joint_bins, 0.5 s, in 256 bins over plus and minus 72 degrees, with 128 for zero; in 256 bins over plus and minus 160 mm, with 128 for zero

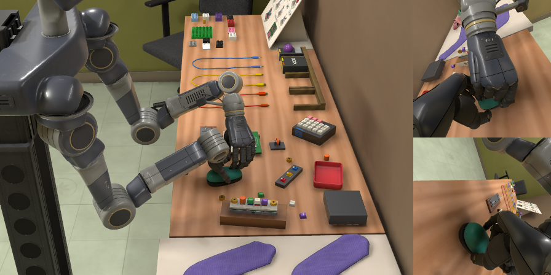R joints -47 23 21 86 29 -82 -93, 427 119 27, 40 18 -90, -37 93 2, 31, tips 15 15 125, 15 79 125, 7 44 66, -10 40 59, -21 40 53. L joints 20 27 -17 89 44 -105 -55, 453 150 48, -14 1 -99, -37 93 6, 29, tips 15 -24 124, 21 -68 124, 4 -69 125, -12 -70 122, -27 -72 109. Torso joints 550. Base. Camera 401 -1336 1062, -1 85 -53, 100 0 -2

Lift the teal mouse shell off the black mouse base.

128 130 127 129 128 125 129 40 128 128 128 128 128 128 128 129 125 128 129 126 128 129 126 128 127 128 127 128 129 127 84 128 128 128 128 126 130 128 128 128 128 128 128 128 128 128 128 128 128 128
